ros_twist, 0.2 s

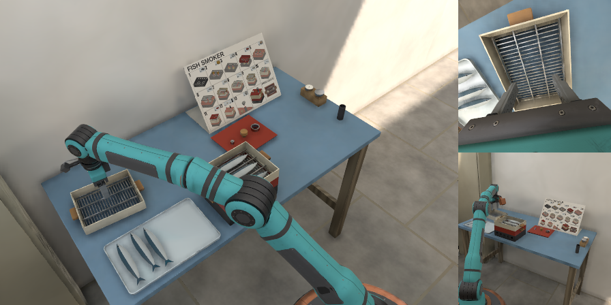R 733 671 901, 0 0 -100, 99 13 0, 70. Base. Camera -237 556 1933, 65 -24 -72, -38 -92 -3

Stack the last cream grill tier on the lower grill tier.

twist: {linear: {x: 0.000, y: 0.005, z: -0.132}, angular: {x: 0.00, y: 0.00, z: 0.00}}
gripper: {position: 0.070}
cmd_vel: {linear: {x: 0.000, y: 0.000}, angular: {z: 0.00}}
